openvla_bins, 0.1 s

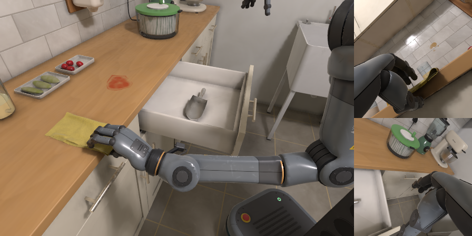R 302 -419 791, -3 77 64, -44 -59 68, 96, tips 17 -13 122, 29 106 124, 6 107 125, -18 107 121. L -186 69 546, -84 17 51, 44 78 45, 38, tips 17 -20 124, 26 -74 125, 6 -74 125, -15 -74 121. Camera 570, 3 -77 -64

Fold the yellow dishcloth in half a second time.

128 128 128 128 128 128 255 128 128 128 128 128 128 128 128 128 128 128 128 128 128 128 128 128 128 84 128 124 128 128 132 128 128 132 128 128 133 128
